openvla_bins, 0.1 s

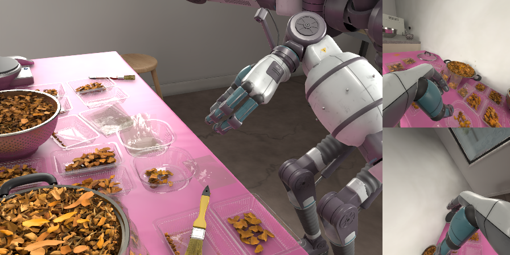R -107 -458 1089, -75 57 -35, -62 -41 67, 119, tips 21 -14 152, 30 130 154, 6 130 155. L 54 -29 836, -72 58 38, 11 -45 89, 39, tips 21 -28 153, 30 -87 154, 6 -88 154. Camera 1330, 5 -87 -49

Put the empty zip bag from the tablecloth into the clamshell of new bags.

128 128 127 128 128 128 255 128 128 128 128 128 128 128 128 128 129 128 132 128 129 123 82 128 128 128 128 128 128 128 128 128
